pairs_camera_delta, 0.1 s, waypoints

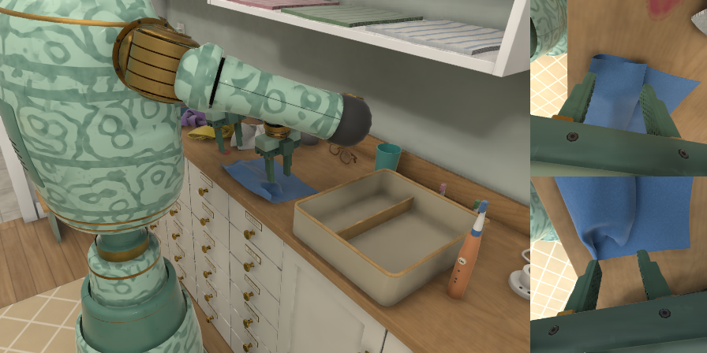R 36 -6 1077, 4 85 53, 81 -34 47, 42. L -104 -95 1236, 11 90 43, 81 -33 48, 52. Base. Camera 600, 3 -87 -49

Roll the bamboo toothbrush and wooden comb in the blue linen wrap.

R: position x=+22 y=-15 z=+7 rotation rx=-1.3 ry=-1.1 rz=+1.9 grip=+6 | L: position x=+18 y=-17 z=+12 rotation rx=-6.8 ry=+1.1 rz=-1.3 grip=+8 | base forward=+0 left=+0 turn_left=+0.0
